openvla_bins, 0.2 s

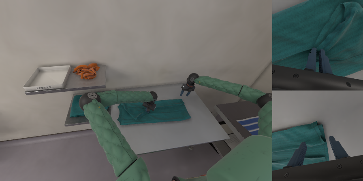R 480 43 1250, -15 74 65, 98 4 19, 58. L 104 195 1170, -12 69 71, -87 -42 26, 9. Base. Camera 966, 2 -74 -67

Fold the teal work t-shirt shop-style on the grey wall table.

128 128 128 128 128 128 135 142 132 124 128 128 128 13 128 128 128
